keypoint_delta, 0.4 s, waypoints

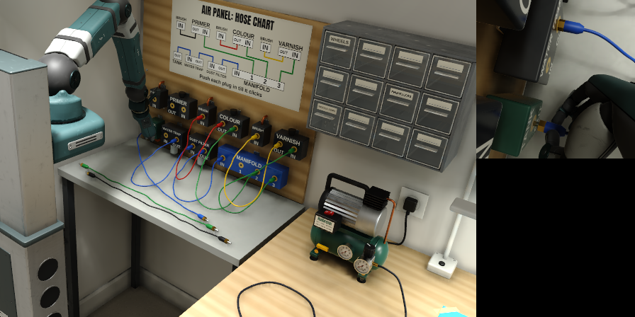R -281 817 1859, -22 58 79, 44 78 -45, 2, tips 17 34 106, 19 57 108, 7 45 63. Camera 897, 4 43 90, 100 -10 0

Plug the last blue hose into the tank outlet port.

R508497519504508496500500499t503522487i504480485m500500500
